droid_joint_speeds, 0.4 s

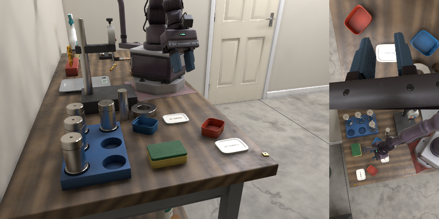R joints -30 20 10 125 18 7 148, 311 270 204, 32 37 -87, 79 -61 3, 30. Camera 940 559 400, -79 -44 -43, -49 87 0

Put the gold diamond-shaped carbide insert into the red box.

[-0.38, 0.66, 0.05, -0.43, 0.28, -0.68, -0.01, 0.69]
